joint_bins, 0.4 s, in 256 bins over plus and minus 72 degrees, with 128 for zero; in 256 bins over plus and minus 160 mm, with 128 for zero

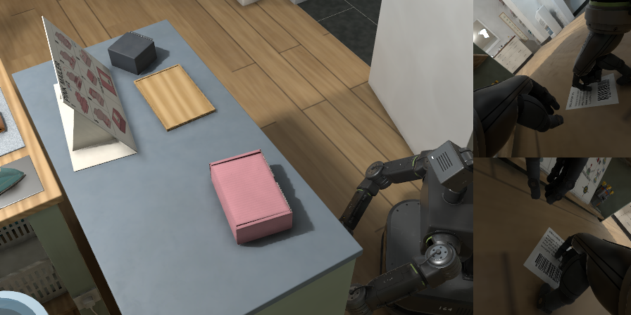R joints 40 24 -83 89 2 -69 87, 498 -63 0, 7 -1 -100, 99 -11 7, 31, tips 12 9 91, 13 68 92, 5 37 63, -8 34 55, -18 33 50. L joints 63 29 -101 74 -60 10 127, 558 16 64, 15 -27 -95, -46 83 -31, 9, tips 13 -28 105, 18 -50 105, 3 -49 106, -10 -50 102, -23 -52 92. Torso joints 21. Base. Camera 454 1265 2089, 17 -64 -75, -98 -21 -5

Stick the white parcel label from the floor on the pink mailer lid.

129 128 128 127 129 128 127 91 129 130 128 128 128 128 128 128 128 128 128 128 128 128 128 128 128 128 128 128 128 128 28 128 128 128 128 128 128 128 128 128 128 128 128 128 128 128 128 128 128 128
